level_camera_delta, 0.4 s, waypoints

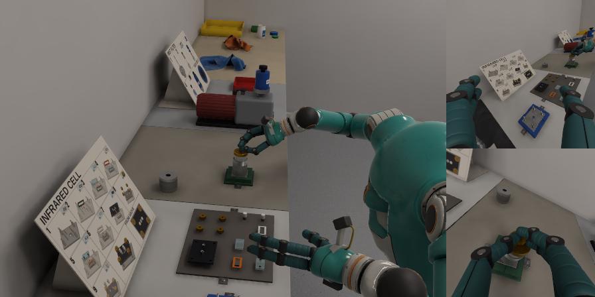R 93 740 1493, -85 52 9, -14 -40 91, 0, tips 0 -9 145, 12 1 144, -12 15 147. L 130 555 738, -66 16 73, 74 29 60, 126, tips 0 75 145, 12 -74 147, -12 -74 147. Base. Camera 869, 1 45 89, 100 -3 0

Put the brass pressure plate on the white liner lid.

R500497500500501500510t500494500i500506500m500505500 L500500500 B500500500
